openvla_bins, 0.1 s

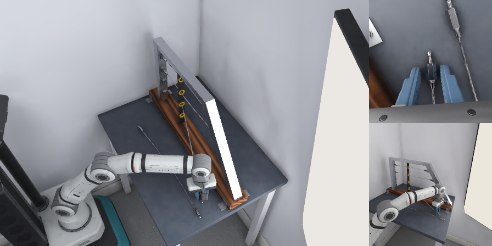R 70 302 1444, 4 65 76, -98 17 -10, 26. Base. Camera 1322, -1 -64 -77

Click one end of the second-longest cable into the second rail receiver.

128 128 128 128 128 128 1 128 128 128
